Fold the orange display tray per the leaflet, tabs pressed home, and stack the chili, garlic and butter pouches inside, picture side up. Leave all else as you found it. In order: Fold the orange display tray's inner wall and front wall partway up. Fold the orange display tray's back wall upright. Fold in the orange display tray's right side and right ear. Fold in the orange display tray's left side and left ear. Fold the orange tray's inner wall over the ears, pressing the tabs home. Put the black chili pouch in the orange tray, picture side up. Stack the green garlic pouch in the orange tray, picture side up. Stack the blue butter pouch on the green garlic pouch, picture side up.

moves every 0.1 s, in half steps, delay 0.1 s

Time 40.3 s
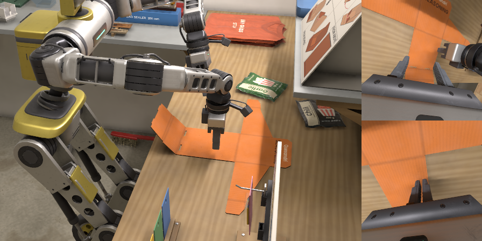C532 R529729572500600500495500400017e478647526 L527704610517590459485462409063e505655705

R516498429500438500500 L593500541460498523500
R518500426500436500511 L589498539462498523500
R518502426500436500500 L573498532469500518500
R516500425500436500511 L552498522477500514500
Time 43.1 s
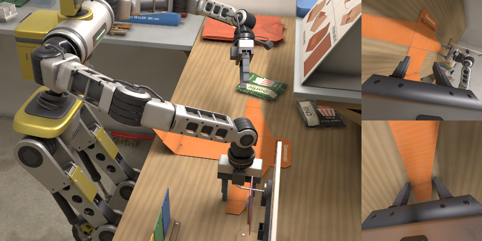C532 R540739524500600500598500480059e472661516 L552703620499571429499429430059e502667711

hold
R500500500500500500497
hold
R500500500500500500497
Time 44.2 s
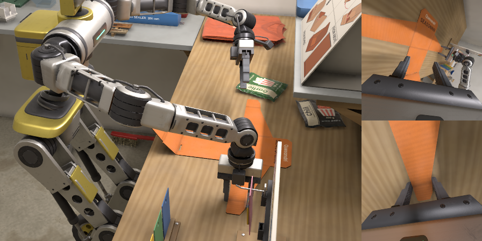C532 R540739524500600500598500480050e471661515 L552703620499571429499429430059e502667711

R454488508
R445486510498498498500
R445480510496498496500
R453470510492498495500
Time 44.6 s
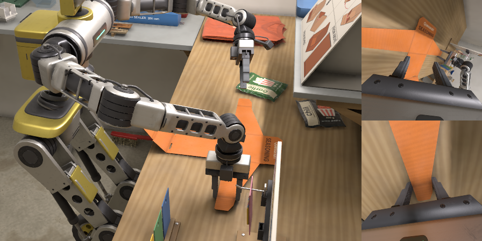C532 R530736526502600498598497481050e463656507 L552703620499570429499429430059e502667711

R467454511489500493500
R481442510485500491500e475460488
R489436509483500489500e484458495
R493436509485498489500e484460497
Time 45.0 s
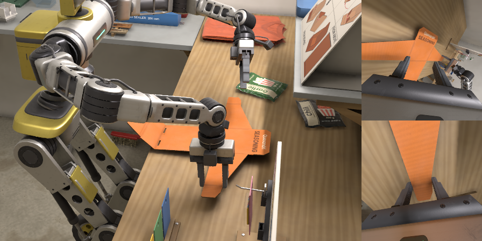C532 R523726528509599488598489481050e457648503 L552703620499570429499429430059e502667711

R494448506487500491500e488470499
R496464504492500495500
R500480504496500496500
hold
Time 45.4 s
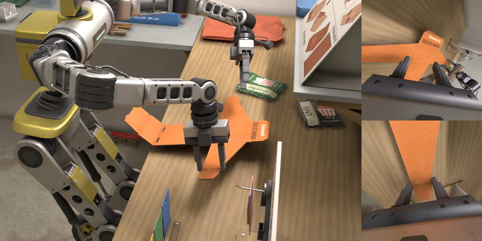C532 R522716529515597480597481483050e455643503 L552703620499570429499429430059e502667711

hold
hold
R500502500500500500490 L507512489496504496500
R500500500500500500490 L516526477487508493500
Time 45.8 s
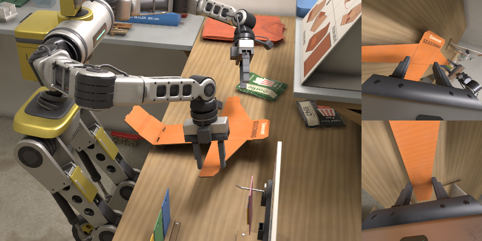C532 R522715529516597479597481483050e455643503 L553704619499570428497428430059e502668710

R500500500500500500490 L527540462479512490500
L534546451473514486500
L536552447473516486500
L534552445473516486500
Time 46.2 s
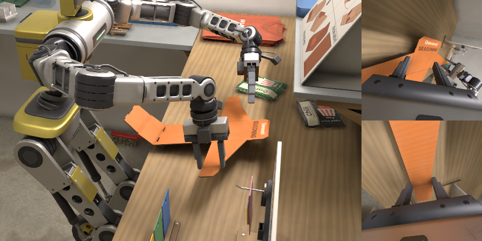C532 R522715529515597479597481483049e455643503 L559714609496556417484418446059e505679700

L523552438479512488500
L513548433487506491500
L503538440494502496500
L498526454498500498481
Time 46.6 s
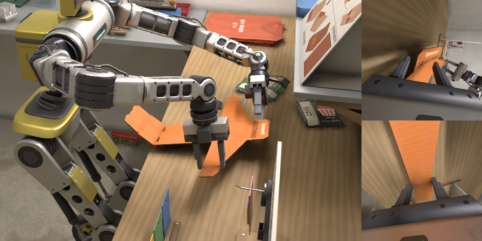C532 R522715529515597479597481483049e455643503 L563724596493546412476413457059e506687683

L501512482
R500502500502500500500 L502502504500500500480
R502514498506500504500 L503500512
R504528496512500505500 L503504510500500500497
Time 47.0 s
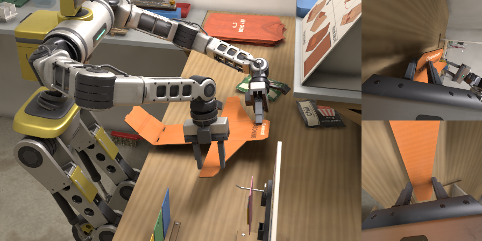C532 R523716529515597481597482483049e455644503 L563725594493546411475413457027e506688681

R504546494519500509500 L502504504
R504556494523498510500
R506562494525498512500
R506560494525500512500
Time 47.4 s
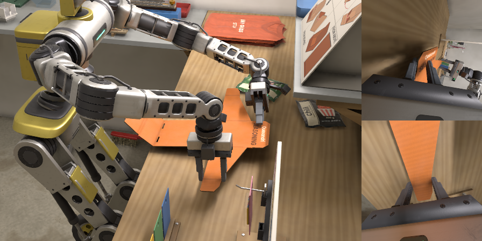C532 R524728528507600498598493481049e456651503 L563726595493546411475413457025e506688681

R506548494519500509500
R504534496512500505523 L500500500500500500503
R502518498506500504500
hold
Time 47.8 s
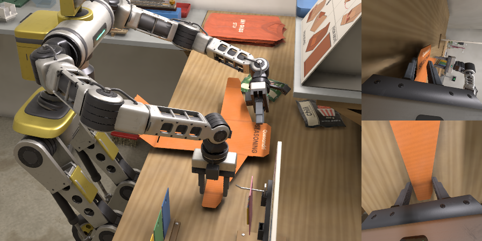C532 R524736527502600509598500481072e458656503 L563726595493546411475413457028e506688681

hold
R498500500500500500500
hold
R500500500
